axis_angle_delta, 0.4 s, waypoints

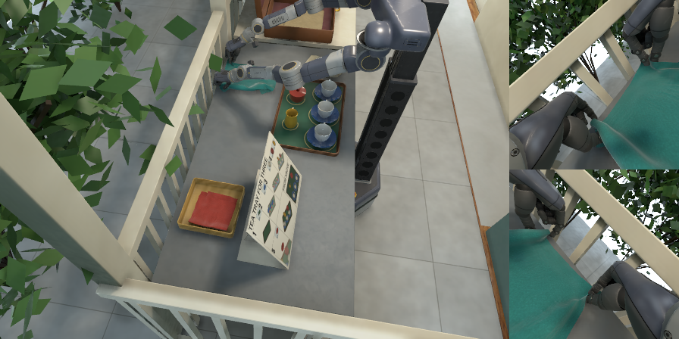R 714 -190 27, 18 7 -98, 91 36 19, 0, tips 14 40 126, 16 52 126, 6 44 67, -10 41 60, -21 40 54. L 725 -1 20, 25 -11 -96, -88 38 -27, 11, tips 16 -29 124, 15 -66 125, 6 -43 74, -10 -40 66, -22 -39 60. Base. Camera 313 1353 1270, 10 -56 -82, -98 -17 0

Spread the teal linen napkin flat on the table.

right position: 0.0 0.0 0.0; thumb: 0.1 1.0 -0.3; index: 0.1 -0.8 -0.2; middle: 0.0 0.0 0.0; ring: 0.0 0.0 -0.1; little: 0.0 0.0 0.0
left position: 0.0 1.4 -0.3; rotation: 0.93 -0.03 0.36 0.1; gripper: 1.4; thumb: -0.1 0.3 0.1; index: 0.0 0.0 0.0; middle: 0.0 0.0 0.0; ring: 0.0 0.0 0.0; little: 0.0 0.0 0.0
base: 0.0 0.0 0.0
